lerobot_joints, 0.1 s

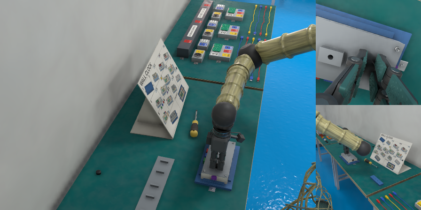R joints 53 26 97 115 -125 -95 88, 525 60 66, 1 0 -100, 5 100 0, 16. Torso joints 822. Base. Camera 480 1161 1105, 20 -79 -58, -97 -25 0
{"j1.pos": 52.6, "j2.pos": 25.8, "j3.pos": 96.9, "j4.pos": 115.1, "j5.pos": -125.1, "j6.pos": -94.8, "j7.pos": 88.5, "grip.pos": 14, "t1.pos": 822.2, "forward.pos": 0.0, "left.pos": 0.0, "turn_left.pos": 0.0}

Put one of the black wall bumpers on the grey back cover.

{"j1.pos": 52.6, "j2.pos": 25.9, "j3.pos": 96.9, "j4.pos": 115.2, "j5.pos": -125.1, "j6.pos": -94.7, "j7.pos": 88.4, "grip.pos": 23, "t1.pos": 822.2, "forward.pos": 0.0, "left.pos": 0.0, "turn_left.pos": 0.0}
